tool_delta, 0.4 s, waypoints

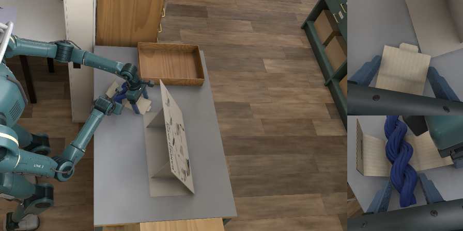R 1 1426 955, 24 78 58, 93 -1 -37, 53. L 124 1433 980, 38 91 -16, -38 0 -93, 89. Base. Camera 1448, 16 83 54, 98 -19 0

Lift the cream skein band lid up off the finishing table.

R496501504500498500491 L502497489500514499496 B500500500
